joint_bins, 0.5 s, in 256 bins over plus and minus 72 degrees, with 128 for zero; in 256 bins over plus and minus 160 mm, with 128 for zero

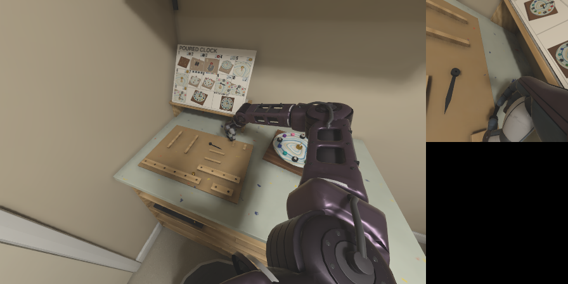R joints 99 70 -120 84 79 -41 31, 525 -423 44, -10 1 -99, 98 -16 -11, 14, tips 14 20 90, 14 57 91, 5 36 62, -8 34 55, -18 33 50. Torso joints 607. Base. Head -34 44. Camera 119 -49 532, 60 -40 -69, -56 -83 0

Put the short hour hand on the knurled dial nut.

108 125 152 99 195 120 11 40 128 128 128 128 129 129 128 128 128 128 128 128 128 128 128 128 128 128 128 128 128
